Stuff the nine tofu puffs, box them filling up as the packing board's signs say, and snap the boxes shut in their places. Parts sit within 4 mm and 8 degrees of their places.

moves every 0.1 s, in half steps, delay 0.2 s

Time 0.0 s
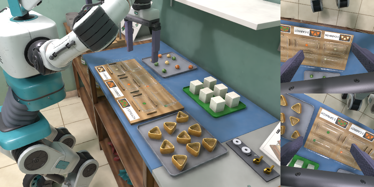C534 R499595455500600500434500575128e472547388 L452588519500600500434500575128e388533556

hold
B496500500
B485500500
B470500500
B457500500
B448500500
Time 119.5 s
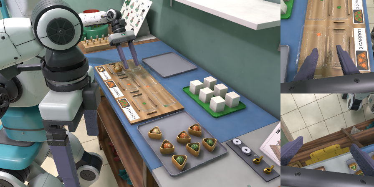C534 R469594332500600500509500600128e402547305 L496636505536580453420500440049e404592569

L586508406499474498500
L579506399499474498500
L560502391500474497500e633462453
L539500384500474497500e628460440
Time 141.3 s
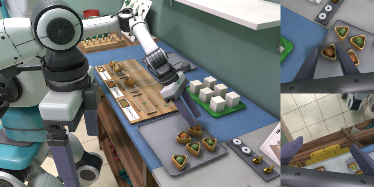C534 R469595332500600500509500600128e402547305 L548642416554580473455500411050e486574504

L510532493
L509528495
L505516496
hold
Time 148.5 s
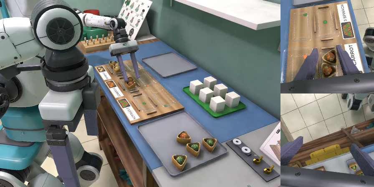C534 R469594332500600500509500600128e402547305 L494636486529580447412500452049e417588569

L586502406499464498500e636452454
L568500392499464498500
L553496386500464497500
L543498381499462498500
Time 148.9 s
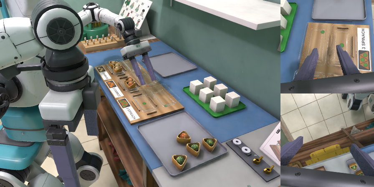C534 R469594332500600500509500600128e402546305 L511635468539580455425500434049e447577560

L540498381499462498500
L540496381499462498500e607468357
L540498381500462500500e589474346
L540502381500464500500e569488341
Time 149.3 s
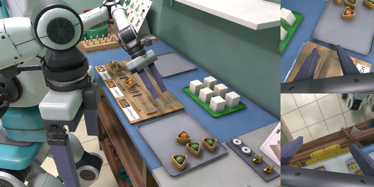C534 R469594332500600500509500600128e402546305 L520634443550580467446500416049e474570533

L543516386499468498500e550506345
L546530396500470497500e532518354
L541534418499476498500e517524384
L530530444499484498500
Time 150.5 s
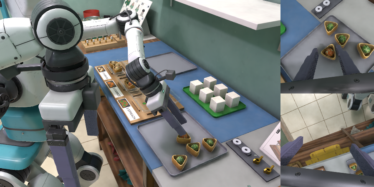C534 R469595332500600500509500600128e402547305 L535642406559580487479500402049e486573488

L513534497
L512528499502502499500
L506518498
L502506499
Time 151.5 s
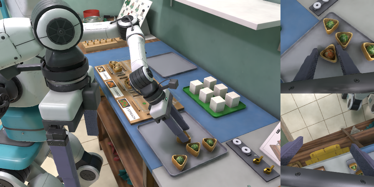C534 R469595332500600500509500600128e402547305 L538649406559580487478501402049e487577486

hold
hold
hold
L500500500500500500497
L500500500500500500497
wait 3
L500500500500500500496
L500500500500500500490
hold
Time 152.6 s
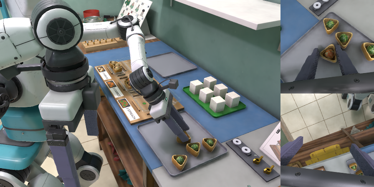C534 R469595332500600500509500600128e402547305 L538649406559580488478501402044e487578486

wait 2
L500500500500500500503
L500498500
L498480501
L498456507
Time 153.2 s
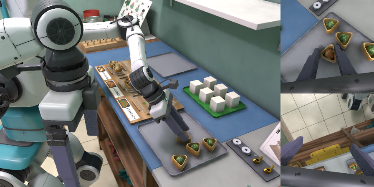C534 R469595332500600500509500600128e402547305 L538649406559580488478501402045e487577486

L491438527500506500500
L482428552500512500500
L473450579500518500500
L467482601500522500497
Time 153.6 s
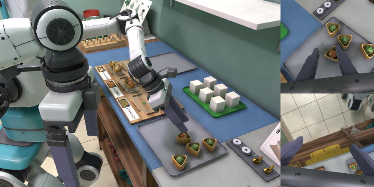C534 R469595332500600500509500600128e402547305 L536636411558580485474501403045e486571495

L464502614501526502500e463498645
L462506618501528502500e445502645
L461506616501528502500e430512642
L461506616500528503500e414522637
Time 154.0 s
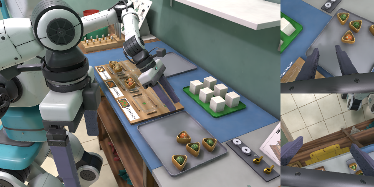C534 R469595332500600500509500600128e402547305 L527634438554579472454501411042e478570526

L462506618500528503500e398526626
L460506619501530502500e386530611
L457504614501530502500e376536598
L453502612501530502500
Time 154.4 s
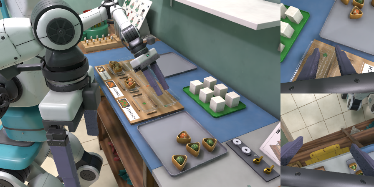C534 R469595332500600500509500600128e402547305 L518635464546580461436500423042e456575554

L436502604501530502500
L421500594501530502500
L405496580501528502500
L396496572501528502500e371548513
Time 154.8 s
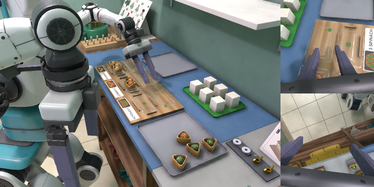C534 R469595332500600500509500600128e402546305 L503635486537580452420500440042e426584568

L402502573501526502500e382550500
L414508579500524503500e391548490
L436512572500518503500
L459512555501512502500
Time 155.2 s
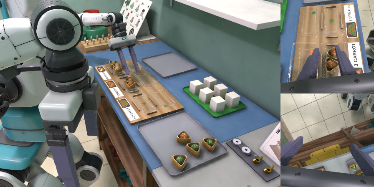C534 R469594332500600500509500600128e402547305 L483635502528579446411501455042e399595569

L480508530502508503500
L494504512
hold
hold
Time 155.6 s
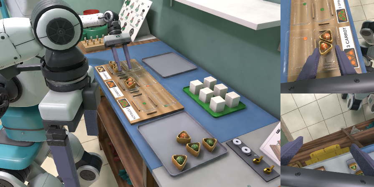C534 R469595332500600500509500600128e402546305 L479636507525580445409500459042e392598567

L500500500
hold
L506496495500500500508
L519488485500498500500
L541486468500494500500
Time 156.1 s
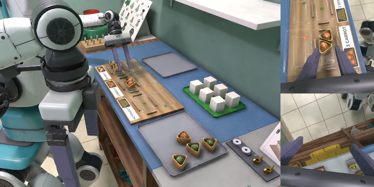C534 R469594332500600500509500600128e402546305 L480636507524580445409500459042e393597567

L570494446500486500500
L591504428500478500500
L598506417500474500500
L593506411499470498500
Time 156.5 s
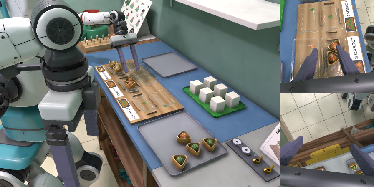C534 R469594332500600500509500600128e402546305 L496635494530580449414499448050e410590570

L585504404500468497500
L574500395500468497500e631456457
L559496386499468498500e632452439
L548494382499466498500
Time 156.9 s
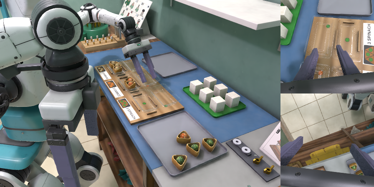C534 R469595332500600500509500600128e402547305 L514636472541581457428500430050e439580564

L539494380499466498500
L532494377500466497500
L530494378500468497500e606468365
L530494378498468497500e587474357
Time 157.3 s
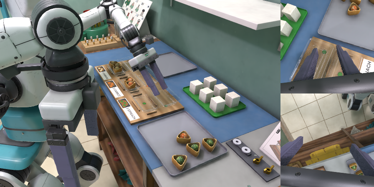C534 R469594332500600500509500600128e402547306 L521635449549581468445500416050e467572542

L533498379499470498500e569484351
L535508382499472498500e553498349
L539522390499474498500
L538530405499476498500
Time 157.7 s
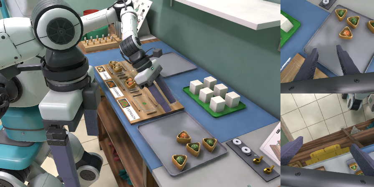C534 R469595332500600500509500600128e402546306 L528635422556580480466500406050e483568510

L532530433499484498500
L522524460499490498500
L513512485
hold
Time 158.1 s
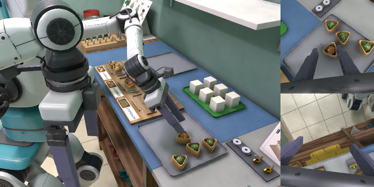C534 R469595332500600500509500600128e402547305 L535642406558580487479500402050e486573488

hold
hold
hold
hold
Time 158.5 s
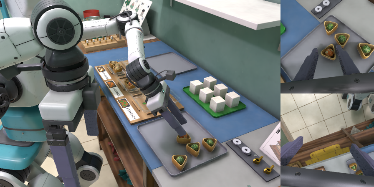C534 R469594332500600500509500600128e402547305 L535642406559580487479500402050e486573488

hold
L502500499
hold
L500500500
hold
L503506500
L507518500
L509530498500498500500
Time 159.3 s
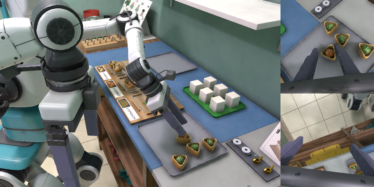C534 R469594332500600500509500600128e402547305 L536642406559580487479500402050e486574488

L510532497
L509526498502498499500
hold
L500504500
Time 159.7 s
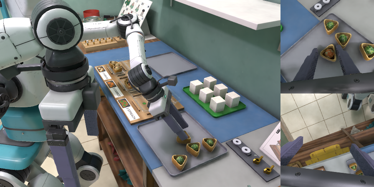C534 R469595332500600500509500600128e402547305 L538648406559580488480500402050e487577486

L500500500
hold
L500500500498500501497
hold
L500500500500500500500
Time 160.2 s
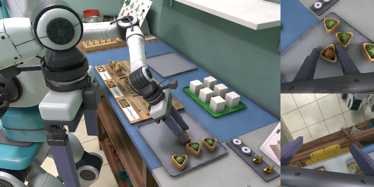C534 R469595332500600500509500600128e402547305 L538649406559580488480500402050e487578486

hold
hold
hold
hold
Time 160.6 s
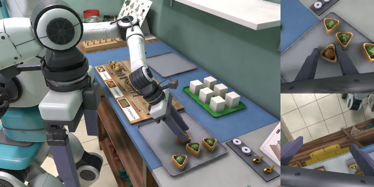C534 R469595332500600500509500600128e402547305 L538649406559580488480500402045e487578486

hold
hold
L500500500500500500497
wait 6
L498476501
L496450508
L489432531500506500500e494454545
